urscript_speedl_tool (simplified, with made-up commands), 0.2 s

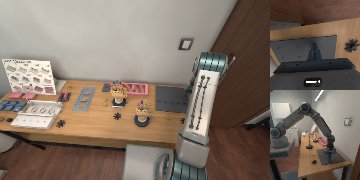R 416 738 530, 0 100 0, -12 0 -99, 2. Base. Camera 785, 0 75 66, 100 0 0

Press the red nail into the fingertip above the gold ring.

speedl(in_tool([0.000, 0.000, -0.045, 0.00, 0.00, 0.00]), a=5)
rq_move(255)
set_base([0.000, 0.000, 0.00])
